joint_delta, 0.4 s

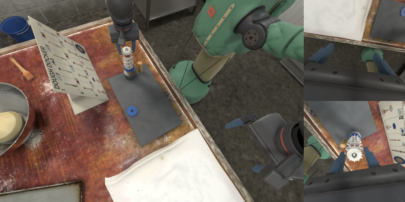R joints 122 19 -111 96 -61 78 -9, 738 72 236, 0 0 -100, 98 -20 0, 52. L joints -2 116 17 102 119 -97 18, 604 605 380, 0 0 -100, 0 -100 0, 110. Torso joints 514. Camera 858 502 737, -22 -29 -93, -90 43 8

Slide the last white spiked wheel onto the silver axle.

R496500498503495495503491
